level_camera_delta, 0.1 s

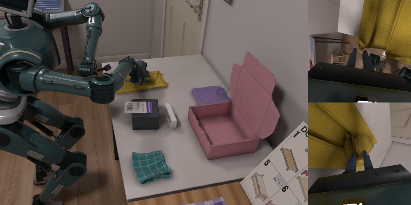R -10 798 1223, 42 70 57, 20 -69 70, 20. L -262 800 1207, 3 69 73, 16 71 -68, 19. Base. Camera 830, 2 61 79, 100 -3 0

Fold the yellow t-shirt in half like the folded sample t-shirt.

R498495493497503505504 L492498494498500500504 B500500500
